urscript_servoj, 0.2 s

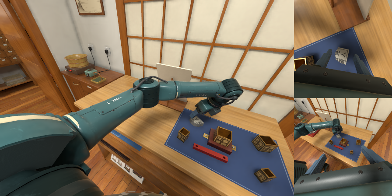R joints 102 89 -36 133 -58 86 19, 287 -256 398, 64 44 -63, 61 -79 7, 110. L joints 84 0 -86 56 -117 98 108, 586 35 66, 20 31 -93, 81 -59 -2, 68. Torso joints 382. Base. Head 32 36. Camera 103 46 466, 68 43 -59, 53 -85 0
servoj([1.7774, 1.5590, -0.6211, 2.3245, -1.0095, 1.5018, 0.3344]) # right
rq_move(0) # right
servoj([1.4604, -0.0019, -1.5059, 0.9762, -2.0507, 1.7032, 1.8920]) # left
rq_move(98) # left
set_torso([0.382])
set_base([0.000, 0.000, 0.0000])
set_head([0.5599, 0.6348])

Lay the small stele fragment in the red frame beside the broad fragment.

servoj([1.7762, 1.5622, -0.6221, 2.3239, -1.0080, 1.4994, 0.3311]) # right
servoj([1.4600, 0.0029, -1.5058, 0.9812, -2.0525, 1.6967, 1.8878]) # left
set_base([0.000, 0.000, -0.0001])
